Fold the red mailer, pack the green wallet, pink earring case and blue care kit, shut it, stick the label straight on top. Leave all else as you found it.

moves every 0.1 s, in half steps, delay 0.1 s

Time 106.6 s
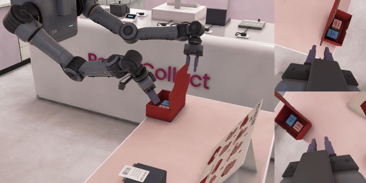C525 R524657563544587521539503408029e436639608 L573655642486588455405500530030e494619687

R532492524497462500500
R530494524497462500500
R530496524497464500500
R528500526497466500500
R526502526498468499500
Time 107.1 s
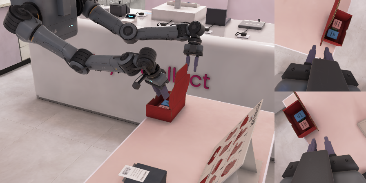C525 R533655570534588533569501427029e443627602 L573655642486588455404500529030e494619687

R515500516500480500500
R506500505500492500500
hold
hold
hold
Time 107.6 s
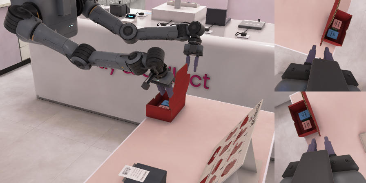C525 R537655573528588537580500440029e446621598 L573655642486588455404500529030e494619687

R503516510 L494516491
R507534517 L489534485
R508544520 L486544482
R507540517500500500500 L489538485
R506522512 L493522490
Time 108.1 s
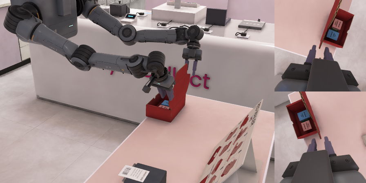C525 R538660576528588537580500439029e445623599 L571660640486588455404500529030e492621687

R503506502e500496490 L498508496
Re500492483 L501500498
R501498498500500500470e500490483 L501498498500500500470
R496500502e499494487 L497500500
R493500503 L495500504
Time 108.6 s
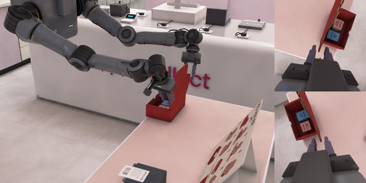C525 R539664578528588537580500440029e445623597 L570664638486588455404500529030e492623687

R492502504 L492502504
R494502505 L492500504
R493500507500510500500 L490500503500490500500
R489500509500526500500 L486500502500474500500
R486502512500534500500 L482504504500464500500
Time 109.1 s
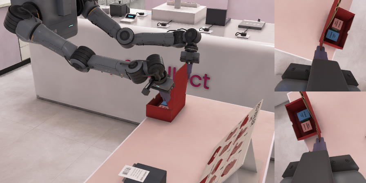C525 R537664579529588537578500437002e444625599 L568664639488588455404500527002e489626685

R488500513500538500500 L482502504500462500500
R491500513500538500500 L484502501500462500500
R492500514500538500500 L484502498502462501500
R492500514500538500500 L484502498502462501500
R494500515500538500500 L482502497499462502500
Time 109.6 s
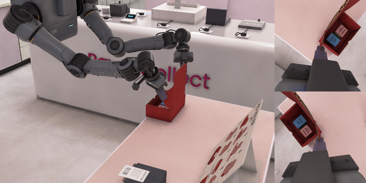C525 R534664582540588524552500414001e437637610 L564664640504588453400501492002e476638681

R494500515500538500500 L484502495499462502500
R495502514500538500500 L485502494500462503500
R497500515500536500500 L485502494500464503500
R498500516500536500500 L484502491499464502500
R498500516500538500500 L484502491499462502500
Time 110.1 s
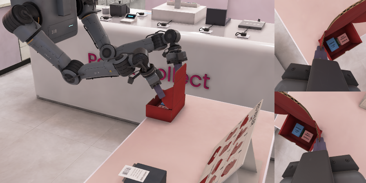C525 R533664586546588510521500402001e429647613 L560664639519588457408501460002e466647684

R500502517500538500500 L485502489500464503500
R501500516500536500500 L488502489499464502500
R503500517502536501500 L488502489499464502500
R504500515502536501500 L488502489499464502500
R504500515502536501500 L489502487499464502500
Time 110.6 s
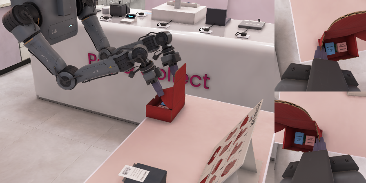C525 R533664591547588491481500402001e424650606 L556664636535588468431500427002e465653694

R505500516500536500500 L491502486499464502500
R507500515500538500500 L492502484499462502500
R502504514497530493500 L488506489496470495500
R493508513491520481500 L485512497490480483500
R483516513487510473500 L479518505484490474500
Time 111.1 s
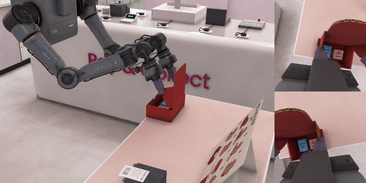C525 R534664595543587475450500414001e426647599 L553664632545587480460500409002e471653702

R479520512485502469500 L479522509482500470500
R481522509484496468500 L483524510484504468500
R483522507482494470500 L486524509485504469500
R485522507482494470500 L487524508485504469500e465520559
R487524508482496470500 L489526509485506469500e466516554
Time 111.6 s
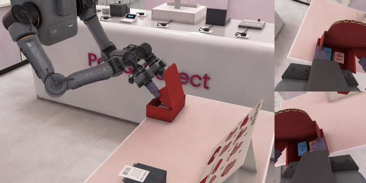C525 R529670597565566463448503415001e414649581 L548669634569566469461497408002e463661722

R488524506483496473500 L490526507488506472500e471512546
R492522504485494477500 L493524507490504473500e479508536
R493520503486494478500 L494522505492504477500
R493518503487496481500 L495520504492504480500
R496512502491498486500 L498516503495504486500
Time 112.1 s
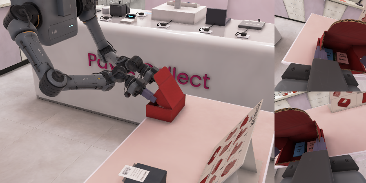C525 R526676598581541457452502412001e416640569 L546675636582540460457498410002e456664734

R499506502
hold
hold
L500504500502500501514
L500504497
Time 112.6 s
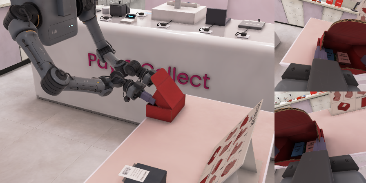C525 R526677598583534456453502412001e417639570 L545677637584534458456499410002e455664736

L498502496500498503500
L496502495
L490498500
L461482519
L431468534503502500540
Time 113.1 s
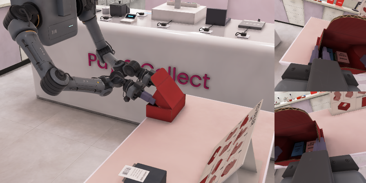C525 R526677598583535457453502412001e417639569 L544677636585534459457498410016e454664735

L427462529513510499500
L447458516523518499500
L470458503528522498500
L484464495531522498500
L487468493530522500500
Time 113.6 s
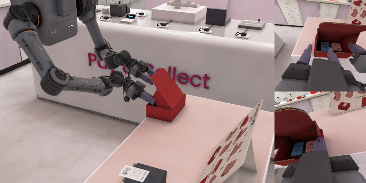C525 R526677599583535457453502412001e417639570 L529667642580540455447511416056e452663745

L490468493528522498500
L493470493528524498500
L493470490529524501500
L497472490530522500500
L498472489528522498500
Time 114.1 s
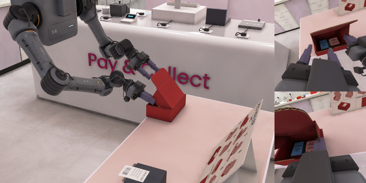C525 R526677598583535457453501412001e417639570 L526659640570553452431533436056e459661745

L504476488530522500500
L507478487529524501500
L509478487527524500500
L511482485530522500500
L518480486530522500500
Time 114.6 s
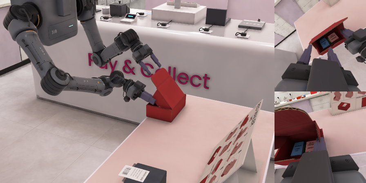C525 R526677598583535457453501412001e417639570 L527652637560566454420547464056e450666722

R502500501 L521480485528522498500
L519482481528522498500
L520480482530522500500
L522480484530522500500
L521482485530522500500
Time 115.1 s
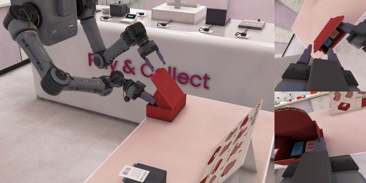C525 R526677598583535456453501412001e417639570 L532647632551577462416554496056e456661703

L521482485528524498500
L522480486527524500500
L523486485529522501500
L523498485529520501500
L516524492518512503500
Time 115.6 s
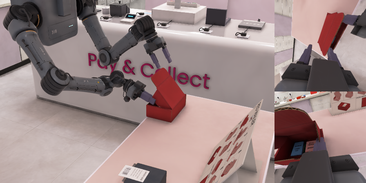C525 R526677598583535457453501412001e417639570 L538642628544586474419551530056e466652691

L504548498509504504500
L489562505
L485568507500500500496
L493574503
L508578496497500500490
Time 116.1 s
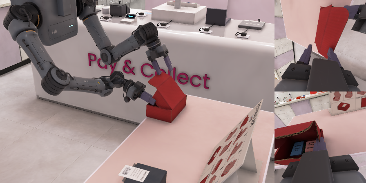C525 R526678598583534456453501412001e418639570 L539653628541589481420545539055e466653694

L515558493
L515536493500500500482
L516522492
L515522493500498500489
L512518494
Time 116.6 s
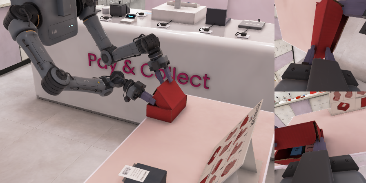C525 R526678598583535456453500412001e418639570 L542665626541589480420545540038e467654698

L507520497
hold
hold
L499510502
L499510502499500502497
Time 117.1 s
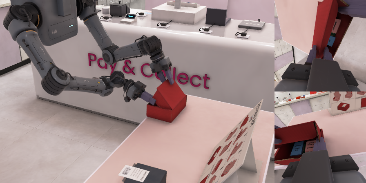C525 R526677598583534456453500412001e418639570 L544667625541589480420546539028e469653699

L499508502500500503509
hold
hold
R499498502501498498512 L499508502500498500500
hold
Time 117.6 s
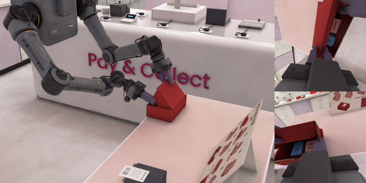C525 R526677598583535456453501412001e418639570 L544667625541589480420546540026e469653698

hold
R500500500500500500500 L500500500500500500500
hold
hold
hold
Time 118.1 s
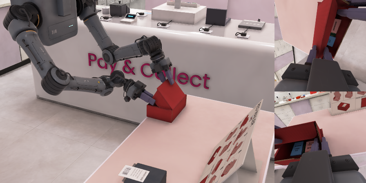C525 R526677598583535456453500412013e418639570 L544667625542589480421546540028e469653699

hold
R497500500 L499504502
R492498504501498498500 L496508502499498502500
R467488518
R441478524
R433480486e490476466 L499506502498500499500
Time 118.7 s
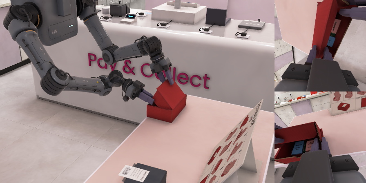C525 R525677599583534457453501412013e417639569 L544667625541589480420546539028e468654699

R441486445e466474445 L496510502496502492500
R464492451 L492516504492500484500
R485498484 L488522506488500476500
L489524509486500472500
L490524507486500472500
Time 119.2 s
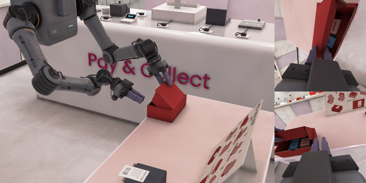C525 R511673593583534457454501411013e412634560 L543670625551582474427557536028e469656710

L490524503487500473500
R501500498 L490524503488500476500
L490526503488502476500
L492524504489502477500
L496516505493500485500
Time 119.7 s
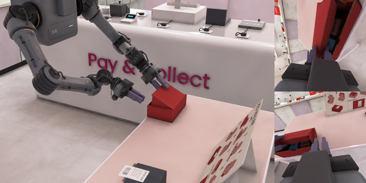C525 R511673593583534457454501411013e412634560 L540676627569563465444578528028e483647734

hold
hold
hold
R488502462485498504512 L497500500507500515500
R475502422471494509500 L496496502514498528506
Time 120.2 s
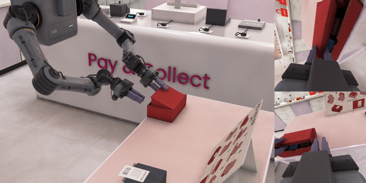C525 R511673593583534457454501411013e412634560 L540677627573557463449582525028e487643737

R467502402466492510500e455462443 L490498503515498533500
R467500402466492510500e456460448 L485500507515500533518
R470500409467494508500e454464454 L485504511518500533500
R470502412467494508500e452466460 L485506511516500532510
R470502409466492510500e453466463 L481518509512500524500
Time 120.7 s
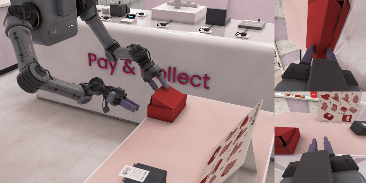C525 R503673570584527453460471413025e401625547 L537677629553580473428560535046e468658719

R468502408467492511500e453464466 L481524509508498516500
R470504409469494509500e454468471 L487532508
R471502410467494508500e458470477 L492532504
R470502412467492508500e460472481 L495532504
R469500410469492509500e463474483 L496530502
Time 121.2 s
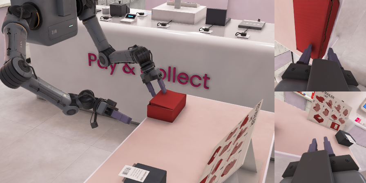C525 R496674547585520451469444423025e388616539 L533683631542588479421547539056e462661712

R467502409467494511500 L499524502
R471502410466494510500 L499518502
R470502409466494510500 L499520502
R469502410469492509500e479484492
R469502410469492509500e476490495
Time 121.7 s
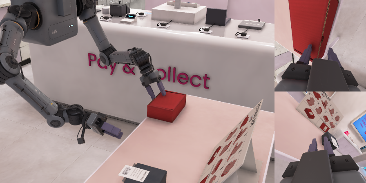C525 R487674519587512452481418446025e379611535 L533687631544587478422549538056e462661716

R469500410466494510500e476502500
R467502412466494510500e484504501
R470504412469494509500e496506502
R475506415469494509500e509514504
R486512423469492509500e525526510
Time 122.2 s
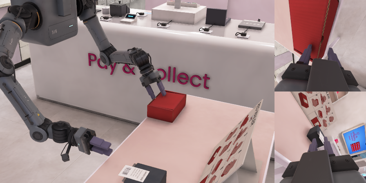C525 R479674494589505455491404473025e375611535 L533687631545587478422550538056e463661716

R513522438467492508500
R536530457470494508500
R531522478481498506500
R511510491
hold
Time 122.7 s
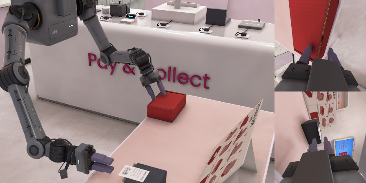C525 R483680480592500461500400500025e386623541 L533687631545587478422550538056e463661716

hold
hold
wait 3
R497500500
hold
R496502499
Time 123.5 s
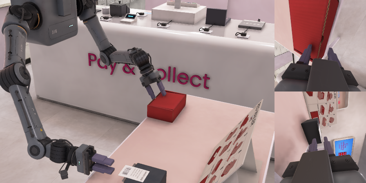C525 R483680479592500460500400500025e386623542 L533687631545587478422550538056e463661716

hold
hold
R499500502
R514500495
R541500481
R554500477
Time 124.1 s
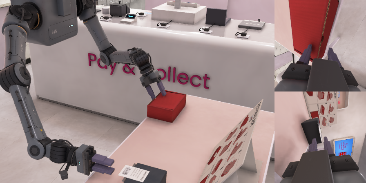C525 R484680479592500460500400500025e387624542 L533687631545587478422550538056e463661716

R552496483498498499500
R529500487500500500500
R506508495
R495504494
hold
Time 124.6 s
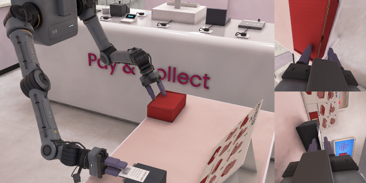C525 R494680475592500460500400500025e401636555 L533687631545587478422550538056e463661716

R500502500500500500474
hold
R497500500
hold
hold
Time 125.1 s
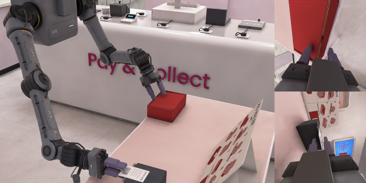C525 R494680474592500460500400500025e401637556 L533687631545587478422550538056e463661716

hold
hold
hold
hold
hold
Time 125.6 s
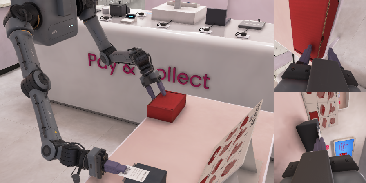C525 R494680474592500460500400500000e401637556 L533687631545587478422550538056e463661716

R514482505498498499500e488466469 L497498500503500507500
R505478504500500500500e477434439 L499478502
R493480500 L502458497499498504500
R487480498 L507448497499496502460
R500482530500500503500 L506460499495490504460
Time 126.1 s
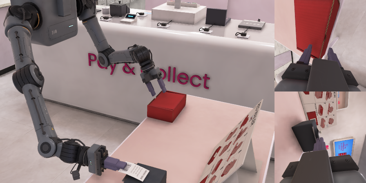C525 R494676474592500460500400500000e397627547 L533680631542588479420548537056e461661712

R510486561 L512472497490482507460
R516490581502500501500e466456473 L519478494487476508500
R521494597502500501500e466476483 L521486495484472508500
R523494608500500503500e481482489 L521492495481470509460
R523496611500500503500e496486495 L522494494481470509500
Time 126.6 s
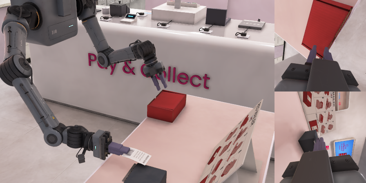C525 R497672494591502459502400499000e389614538 L537674630540588477412544515020e461660705

R523498608502500501500e506492499 L524494495483470507500
R523500608502500501500e515500503 L524494495483470507500
R522498610500500503500e518504506 L521494495481470509500
R522498610502500504500e523508509 L522494494481470509500
R523498608e532512514 L522496494483470510500
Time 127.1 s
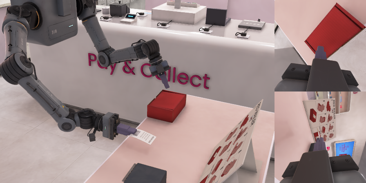C525 R503672524591505458505400498000e391612538 L543673628540587473409536481000e462658703

R523498608502500501500e539516518 L522494494483472510500
R523498608502500501500 L522494494481472509500
R523498608500500503500 L522494494483470507500
R523498608500500503500e548526532 L522494494483470507500
R523498608500500503500e548534540 L524494495481470509500
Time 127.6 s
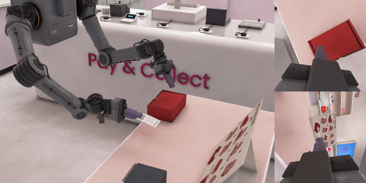C525 R509671554591508458507400497000e401618543 L549671626541586470416523451000e464656699

R523496608502500501500e540546547 L522494494483470510500
R521498607502502501500 L521496495483470510500
R527500606500502503500e540552561 L521494495481470509500
R535502605500500503500e539550568 L522494494483470507500
R543504601503500502500e548540574 L519494494485476507500
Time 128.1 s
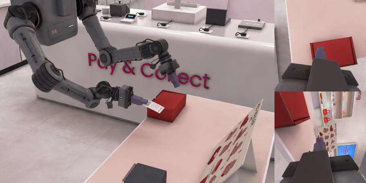C525 R515670581590510458509401496000e413629557 L555670625542585467431507428000e465654695

R551504596e554530579 L511498498492488504500
R555506594500502503500e553522583
R555508592e547518586
R545506577500500503500
R524504542 L498500499
